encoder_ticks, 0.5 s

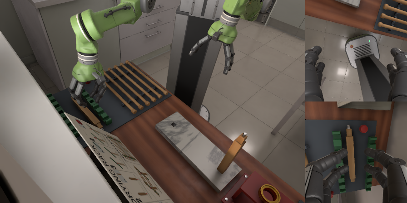R joints 7 -4 72 30 31 -106 55, 591 -271 132, 19 -7 -98, 86 -47 20, 31, tips 19 -23 146, 18 24 147, -18 24 146, -18 -23 147. L joints -19 -61 78 105 119 156 -152, 301 95 214, 7 -12 -99, -30 -95 10, 126, tips 18 74 147, 18 -74 147, -18 -74 147, -18 74 147. Torso joints 759. Base. Camera 999 81 652, -67 -19 -72, -33 94 5
2127,2005,2869,2394,2399,845,2670,31,19,-23,146,18,24,147,-18,24,146,-18,-23,147,1829,1356,2932,3243,3405,3821,316,126,18,74,147,18,-74,147,-18,-74,147,-18,74,147,759,0,0,2048

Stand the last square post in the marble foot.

2122,2033,2770,2381,2307,939,2637,30,18,-23,146,18,24,147,-18,24,146,-18,-23,147,1829,1355,2932,3244,3405,3821,317,126,18,74,147,18,-74,147,-18,-74,147,-18,74,147,759,0,0,2048
